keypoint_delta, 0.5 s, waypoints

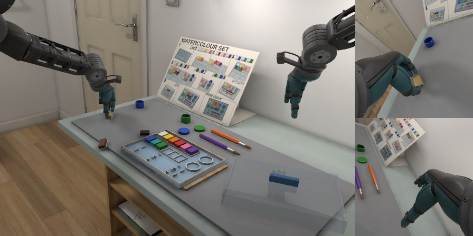R 338 328 840, 0 100 -1, 19 1 98, 96, tips 15 -12 123, 21 106 124, 4 106 125, -13 107 122. L -251 469 1108, -1 100 0, -2 0 -100, 37, tips 15 -21 124, 24 -73 125, 6 -73 126, -10 -40 66. Base. Camera 507, 1 41 91, 100 -3 0

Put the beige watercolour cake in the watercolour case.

R500500500 L500510499501500505500500496t500500500i500500500m500500500r500500499 B500500500
